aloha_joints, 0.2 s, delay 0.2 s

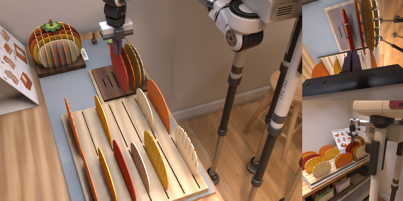R joints 82 101 -78 112 -75 96 -59, 644 -184 206, 0 0 -100, -100 -1 0, 2. Torso joints 681. Base. Camera 926 901 1016, -26 -68 -69, -94 35 1
[1.432, 1.767, -1.363, 1.954, -1.310, 1.681, -1.025, 0.02, 0.681, 0.000, 0.000, 0.000]

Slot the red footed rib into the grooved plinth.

[1.516, 1.746, -1.370, 1.941, -1.336, 1.689, -1.125, 0.00, 0.681, 0.000, 0.000, 0.000]
